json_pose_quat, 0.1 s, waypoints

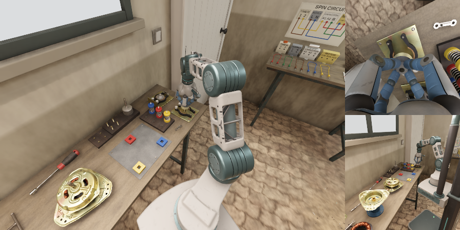R 549 -273 939, 8 -6 -99, 68 73 1, 19, tips 0 -18 157, 16 0 155, 0 19 157, -21 0 157. Base. Camera 10 123 1533, 60 -34 -73, -49 -87 0
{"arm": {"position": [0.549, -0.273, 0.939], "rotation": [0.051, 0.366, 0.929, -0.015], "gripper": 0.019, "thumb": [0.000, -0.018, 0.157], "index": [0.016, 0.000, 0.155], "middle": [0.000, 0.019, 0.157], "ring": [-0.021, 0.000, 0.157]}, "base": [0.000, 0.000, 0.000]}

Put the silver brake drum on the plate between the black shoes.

{"arm": {"position": [0.550, -0.272, 0.933], "rotation": [0.052, 0.366, 0.929, -0.014], "gripper": 0.005, "thumb": [-0.001, -0.001, 0.148], "index": [-0.003, 0.001, 0.144], "middle": [-0.004, -0.011, 0.138], "ring": [0.010, 0.001, 0.138]}, "base": [0.001, 0.000, 0.000]}
